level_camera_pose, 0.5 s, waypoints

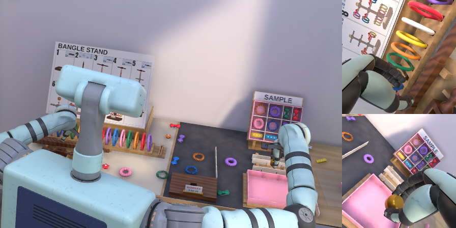R 425 866 1117, 0 100 0, 14 0 99, 21, tips 13 23 104, 18 56 105, 4 56 105. L -326 1006 1364, -33 94 10, -16 5 -99, 25, tips 13 -20 104, 18 -58 106, 4 -59 105. Base. Camera 1801, 5 53 84, 100 -9 0
R606716529500600500514500599021t500500500i500500500m500500500 L418751591467594510484505401025t500500500i500500500m500500500 B500500500

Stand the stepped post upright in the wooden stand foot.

R606716529500600500514500599006t501516495i500490497m500495498 L417760592467594510484505401026i500499500
